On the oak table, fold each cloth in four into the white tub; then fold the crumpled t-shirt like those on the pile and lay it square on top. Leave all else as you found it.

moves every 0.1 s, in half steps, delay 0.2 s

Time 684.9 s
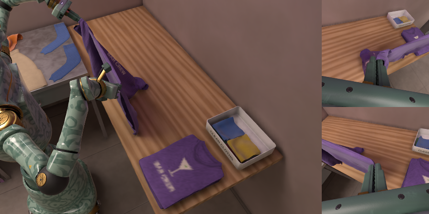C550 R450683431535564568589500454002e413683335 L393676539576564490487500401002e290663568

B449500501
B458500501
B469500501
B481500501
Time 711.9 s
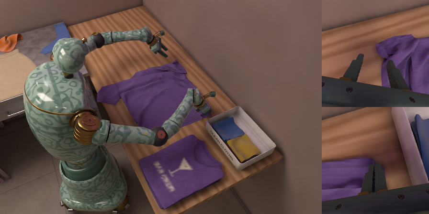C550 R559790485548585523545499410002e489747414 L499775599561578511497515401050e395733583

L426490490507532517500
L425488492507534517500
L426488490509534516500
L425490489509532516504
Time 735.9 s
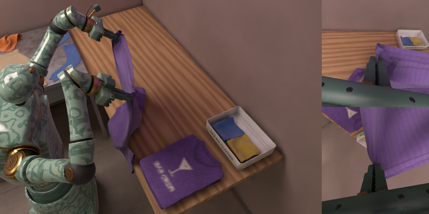C550 R468675409574564521477496597003e432686343 L445675504576561521524504403003e365680540

hold
hold
hold
hold
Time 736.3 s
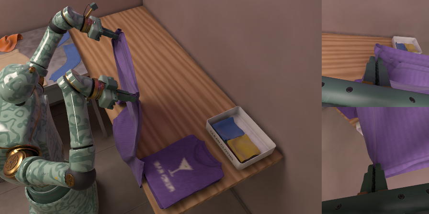C550 R473671405579557521474500596003e432688340 L446671501579557522526500403003e366678538

R496500499
R496500499
hold
hold
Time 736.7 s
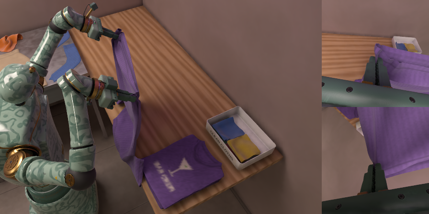C550 R472671405579557522474500596003e432688340 L446671500579557522526500403003e366678538

R498498499
hold
B499500501
B492501503
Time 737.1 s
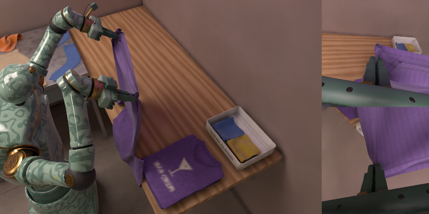C550 R472671405579557522474500596003e432688340 L446671500579557522526500403003e366678538

B481503508
B469506513
B459508517
B449509521
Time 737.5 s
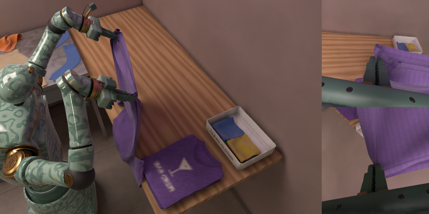C550 R470672406578558522473500596003e429688341 L443672501579558522527500404003e361678538

B441510524
B437511526
B435511527
B436511527
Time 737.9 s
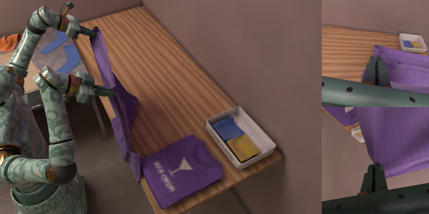C550 R449671413577558527467500594003e412688345 L416671506577557527533500405003e333678538

L500500497500498500500 B440511525
L501500498 B446510522
B454508519
B464506515
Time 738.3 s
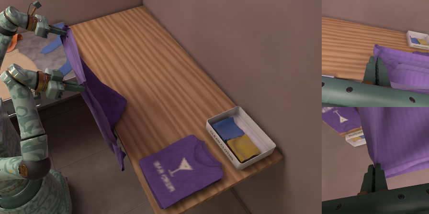C550 R421671419575557533460500592003e391688349 L381671510575557533540500408003e297678536

B476504510
B489502504
hold
hold
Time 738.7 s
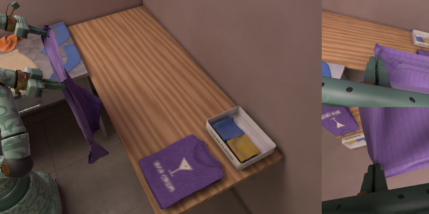C550 R404671422574557536456500590003e378688351 L361671511574557537545500410003e276678533

hold
hold
hold
hold
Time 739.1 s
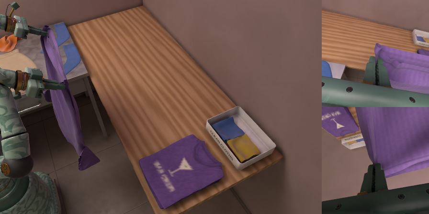C550 R404671422573557536456500590003e377688351 L361671511573557537545500411003e275678532

hold
hold
hold
hold
